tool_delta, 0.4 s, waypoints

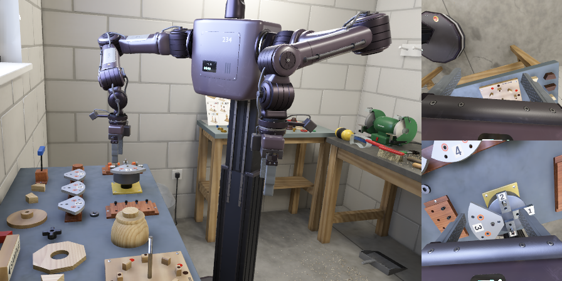R -319 405 1288, 0 100 0, -8 0 100, 96. L 155 300 822, 0 100 0, -6 0 -100, 110. Base. Camera 552, 2 25 97, 100 -7 0

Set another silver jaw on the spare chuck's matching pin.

R594536508501500570500 L499499499 B500500500
